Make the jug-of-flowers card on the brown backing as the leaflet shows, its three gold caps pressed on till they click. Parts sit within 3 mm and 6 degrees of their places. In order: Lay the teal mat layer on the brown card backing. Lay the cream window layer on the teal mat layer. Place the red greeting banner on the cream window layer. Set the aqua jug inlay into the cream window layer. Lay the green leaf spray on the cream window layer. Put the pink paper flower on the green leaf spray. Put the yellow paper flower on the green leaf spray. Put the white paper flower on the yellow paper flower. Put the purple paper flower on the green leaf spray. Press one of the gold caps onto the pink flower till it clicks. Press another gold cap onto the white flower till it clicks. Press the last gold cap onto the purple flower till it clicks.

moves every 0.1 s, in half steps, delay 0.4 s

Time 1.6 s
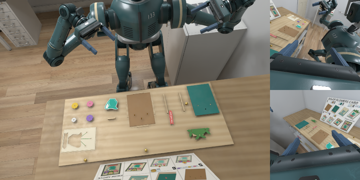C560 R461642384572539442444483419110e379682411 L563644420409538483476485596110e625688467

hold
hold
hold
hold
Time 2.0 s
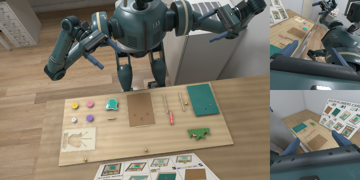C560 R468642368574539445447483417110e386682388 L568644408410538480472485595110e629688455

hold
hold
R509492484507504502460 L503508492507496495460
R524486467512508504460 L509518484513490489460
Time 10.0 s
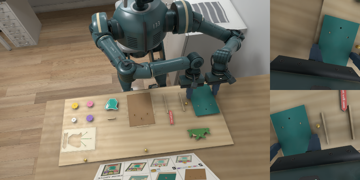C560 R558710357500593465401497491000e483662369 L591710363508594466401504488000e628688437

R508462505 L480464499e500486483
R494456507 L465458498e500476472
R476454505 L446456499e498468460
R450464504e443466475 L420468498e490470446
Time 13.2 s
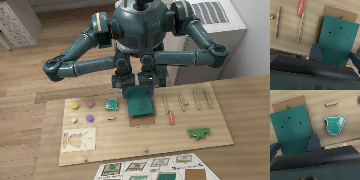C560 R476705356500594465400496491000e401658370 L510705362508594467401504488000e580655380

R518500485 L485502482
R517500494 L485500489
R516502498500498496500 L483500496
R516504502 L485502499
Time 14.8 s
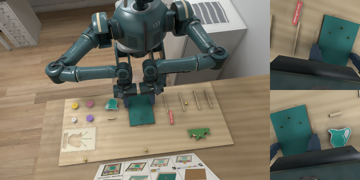C560 R477710347498593465401495491000e403661369 L511711352507594466401503488000e581659380

R505504502 L494504502
R498502501 L501504502
R494500500 L507502502
R489494500e485488510 L511496502
R487484499e485488510 L513486501
R489466500e490484508 L511466502
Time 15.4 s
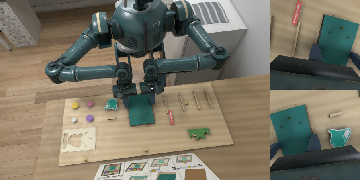C560 R477710347500594465401496490000e402661370 L511711352505594466401501489000e582659381

R489458500 L511456502
R491470499 L509470501
R496490500
hold
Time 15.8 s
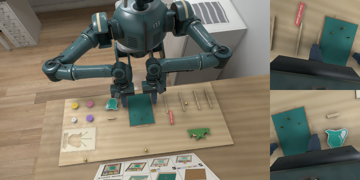C560 R474708346501594465401497489000e399660371 L513709353503594466401500489000e585659382

L500500500
R499498498500500500540 L500498500500502500500
R495488493502500499540 L500486500504518499500
R489478487506500500540 L500472500509536495500
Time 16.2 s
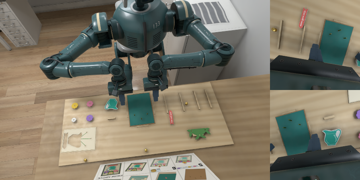C560 R473703346501594465401498489000e398657373 L515703353503594466401500489000e587656383

R472480472511502500540 L503456501512552493500
R455486455511502500540 L509448501514564492500
R442494443513502499540 L529448502513568495500
R438498438513502501540 L549456505512570498500
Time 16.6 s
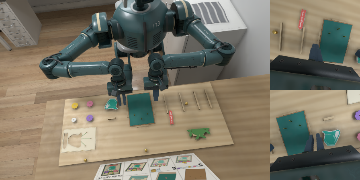C560 R472701345502594466401498489015e397657373 L515701353501594467400501499000e587655383

R436500434513502501537 L567474507510572498500
R435500435511500500500 L575492506508572499500
R435500435511500500500 L578500507505572502500
R435500435511502502500 L578500507504572505500
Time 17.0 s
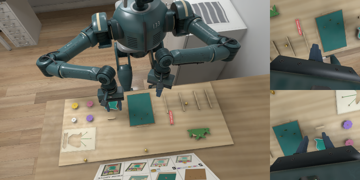C560 R462699335501597476400499491051e393657376 L519691353493597478410503544000e592652386

R436500434513502501500 L578502507502572506500
R437504436513502501500e517492487 L575502506501570508500
R444512444511502500500 L569502506500570511500
R457520454511502500500 L560502505500570511500
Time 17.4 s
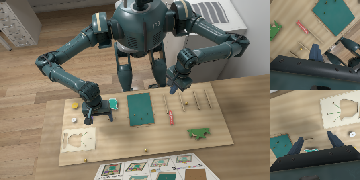C560 R447698321501599485400500491084e391658378 L535688354483598489446500584000e605655394

R474528471509502501500 L542504503497560510500
R489526487507500502500 L527508503497546508500
R497516497 L511508502498526505500
R500510500 L504504500
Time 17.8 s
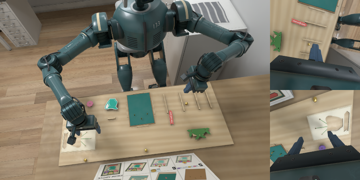C560 R434700309501600495400501493084e394657375 L551689356473596501496498600000e615661403

hold
L500502500
hold
hold
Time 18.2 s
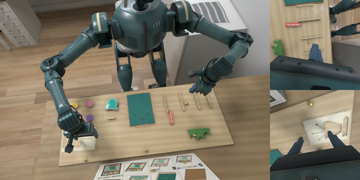C560 R432704306500600500400500493084e398659373 L556690356469595507524500597000e617664406

hold
R497508499501502502500
R495514498
R497520499
R499524498
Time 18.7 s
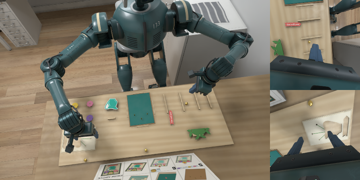C560 R432705306500600499400500493084e397659373 L556690356469595507524500597000e617664406

R500524500
R500520500
R500514500
R500508500
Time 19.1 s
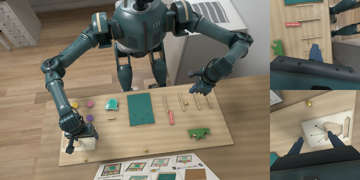C560 R431708306499600500400499494084e397660373 L556690356469595507524500597000e617664406

hold
hold
R500504500500500500476
hold
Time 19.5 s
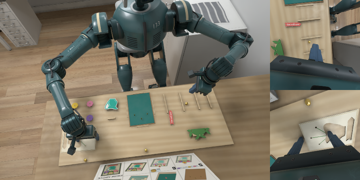C560 R431712306499600500400499494084e397662373 L556690356469595507524500597000e617664406

R498502501
hold
hold
hold
hold
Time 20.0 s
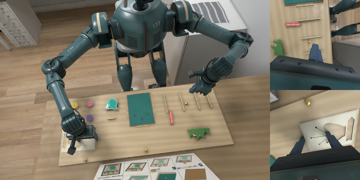C560 R431712306499600499400499494072e397662373 L556690356469595507524500597000e617664406

hold
R500492500
R500480500
R500466500
R503460503500502500500
R519452512501514502500
R538446522501528502500
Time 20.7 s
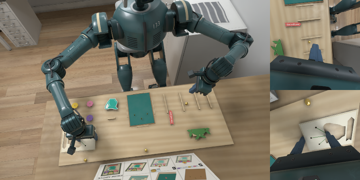C560 R431711306499600500400499494071e397662373 L556690356469595507524500597000e617664406

R564462538500542500500
R582484552500552500500
R590498558502556499500
R593500559502556499500
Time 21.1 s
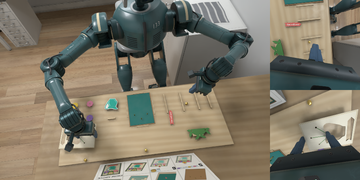C560 R432703307499600500400499498071e398658373 L556690356469595507524500597000e617664406

R593500559502556499500e523492487
R592500557502556499500 Le503492501
R592500557500556500500
R592500557499556498500
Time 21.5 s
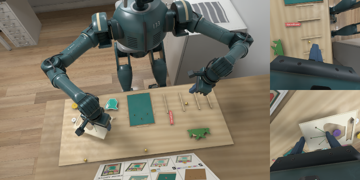C560 R452698318499600500408499539071e400657371 L556690356469595507524500597000e617664406

R592500557501558497500
R590502556502558499500
R579514549502556499500
R562528539500554500500
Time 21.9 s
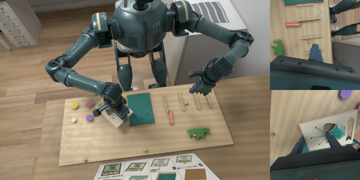C560 R472698331499600500431499573071e407655367 L556690356469595507524500597000e618663406

R536534521500548500500
R514530508502538499500
R501520502502520499500
R500510500
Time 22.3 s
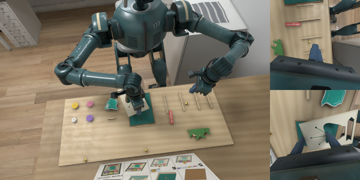C560 R491700342500600500468500595071e418654363 L556690356469595507524500597000e618663406

hold
hold
hold
R501500487
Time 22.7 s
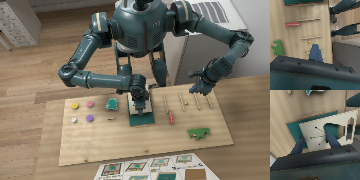C560 R494706344500600501490499599071e421656361 L556690356469595507524500597000e618663406

R503500473498500501500
R504502464
R505502462499500503500
R504502466499502503500
R503502475
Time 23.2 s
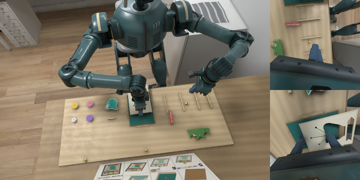C560 R494706343500600500489499599071e422656361 L556690356469595507524500597000e618663406

R502500482498500501500
R500500489
R500502496
R502506499
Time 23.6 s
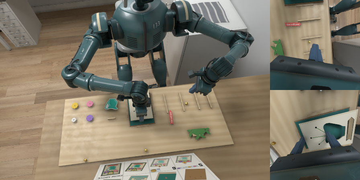C560 R495706335498600500490500599071e425656360 L556690356469595507524500597000e618663406

R500510500
R500510500
R500510500
R500512500
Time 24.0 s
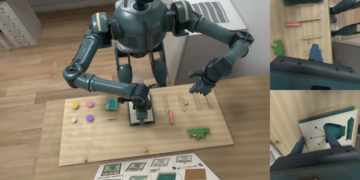C560 R495706332498600499490501599071e426656360 L556690356469595507524500597000e618663406

R500512500
R500510500
R500508500
R500506500
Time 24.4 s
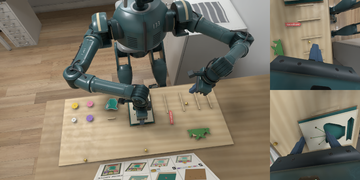C560 R495709332498600499490501599071e426657360 L556690356469595507524500597000e618663406

hold
hold
R500502500500500500510
R500500500500500500507
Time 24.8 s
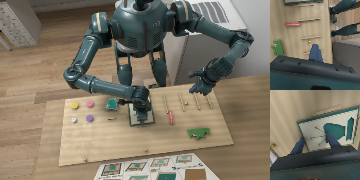C560 R495711332498600499490501599071e426659360 L556690356469595507524500597000e618663406

hold
hold
hold
hold
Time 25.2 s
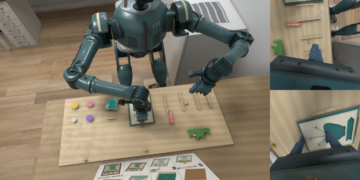C560 R495711332498600499490501599078e426659360 L556690356469595507524500597000e618663406

R500488500 L495500493497508499527
R500478500 L489502487494520496500
R500468500 L482504481490528495500
R498462501500496500500 L476504477489534494500
R498446501497482499500 L472504472489536494500
R494432500495464498500 L471506468489536494500
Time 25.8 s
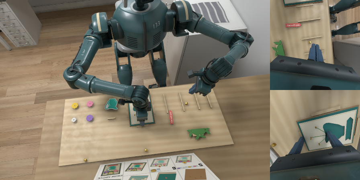C560 R495709332498600499490501599078e426658360 L555690355470595507528501596005e617663406

R470430505493448498500 L471508468489536494500
R442440509489436500500 L469506469489536494500
R419464512489430498500 L469506469491536493500
R405486515489430500500 L471508468491536493500
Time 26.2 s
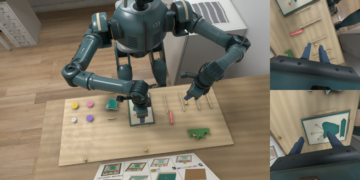C560 R495699332499600498481502598078e426654360 L550691350477597506552507585027e611662399

R401500514488430502500 L471510468491536493500
R401500514486430503500 L471512468493538492500
R401500516487430505500 L472514470493538492500
R401500516485432506500e411512577 L472516470493536492500
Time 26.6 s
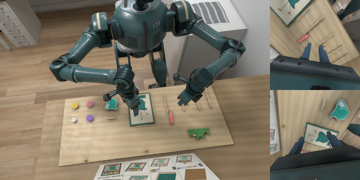C560 R481688335503599490437509577078e414650365 L544693343483598505573509567027e603662392

R401500516486432508500 L474522471495536491500
R401500516485430510500 L476526475495536493500
R411502513483430511500 L483528483495538493500
R425502511483434511500 L492530490495536491500
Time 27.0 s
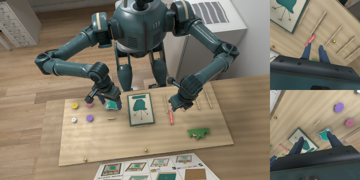C560 R459688338507598483407513534078e393654377 L537696336490599503590508543027e594661386

R445504508486444509500 L496524495497530493500
R465506505488456509500 L499516498498524494500
R484508502493474505500 L500508500499514498500
R494506500 L500504500
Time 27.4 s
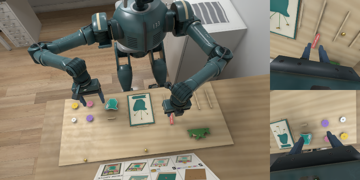C560 R439688342511596475402507482078e376658396 L533701331497600501599503516027e587661382

L500502500
R500502500
hold
hold
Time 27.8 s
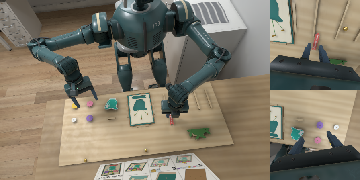C560 R432690343514595472410500456078e371660406 L532704331500600500600500501027e585662382

hold
L501508504
L502514506
L504520505
L503524503499498498500
L501524502
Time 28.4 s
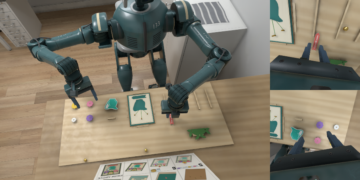C560 R432690343514595472410500456078e371660406 L532705331500600500600500501027e585662382

L498520501
L500514500
L500508500
hold
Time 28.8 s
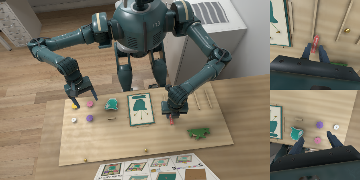C560 R432690343514595472410500456078e371660406 L533709332501600500600499502027e587664382

hold
L500500500
hold
L500500500500500500479
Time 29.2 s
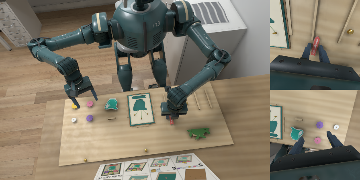C560 R432690343514595472410500456078e371660406 L533712332501600500600499502027e587666383

hold
hold
hold
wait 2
L500490500
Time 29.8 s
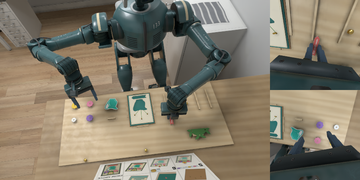C560 R432690343514595472410500456078e371660406 L533712332501600500600499502016e587666383

L500478500
L500466500
L495460504500498500500
L478456515500480500500
L458456529500458500500e489462498
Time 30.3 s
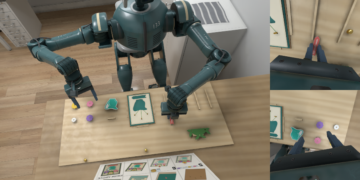C560 R432690343514595472410500456078e371660406 L533711332501600500600499502015e587666382

L436470546500436500500e481462494
L420488559500422500500e468478489
L413498563500416500500
L411502564498416501500
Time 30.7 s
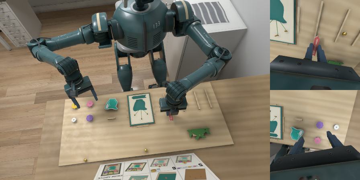C560 R432690343514595472410500456078e371660406 L531703333501600500600499509015e586662382

L411502564498416501500
L415504563500414500500
L428518553500414500500
L445534540498418501500
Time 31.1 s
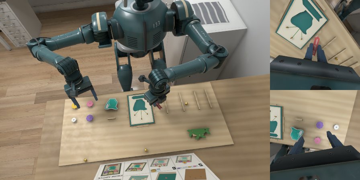C560 R432690343514595472410500456078e371659406 L512699347501600500576499565015e579656380

L470540522499430503500
L488534507501444502500
R500500500 L498522501501468502500
L500510500500490500500
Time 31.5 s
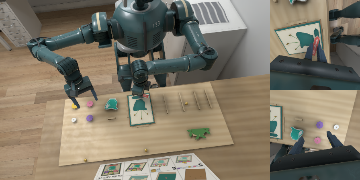C560 R432690343514595472410500456078e371660406 L495702360501600500523500597015e568655377

L502504499
hold
hold
L500500500
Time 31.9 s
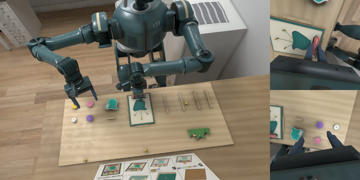C560 R432690343514595472410500456078e371660406 L493708362500600500489500599015e565658377

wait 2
L502502499
L504504499501500502500
L504506499
hold
L500504500
L500504500
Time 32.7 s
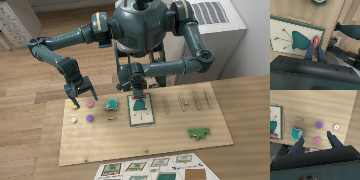C560 R432690343514595472410500456078e371660407 L493708362500600500490500599015e566659377

L500506500
L500506500
hold
hold
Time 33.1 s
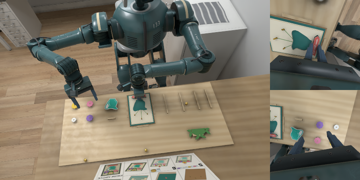C560 R432690343514595472410500456078e371660407 L493709361499600501489499599015e566660377

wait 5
L500500500498500501510
L500500500498500501507
L500500500500500500500
hold
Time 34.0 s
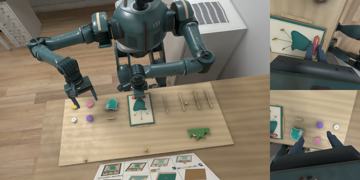C560 R432690343514595472410500456078e371660407 L493710361499600501490499599015e567660377

hold
hold
R505500502500500500507 L500490500
R512502504500498500500 L500478500
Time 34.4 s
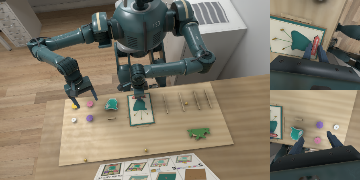C560 R432690343514595472410500456078e371660407 L493710361499600500490500599022e567660377

R519502506500496500500 L500468500
R524502508500496500500 L498462501
R529502508500496500500 L501446502501500502500
R531504509500496500500 L507432502500500506500
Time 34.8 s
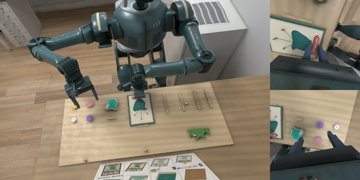C560 R432690343514595472410500456083e371660406 L493710361499600500490500599022e567660377

R532504511500496500500 L531432497499500509500
R532504511501496502500 L558442495498500511500
R533506509500496500500 L581464493498500511500
R533508509500494500500 L595486491500500511500
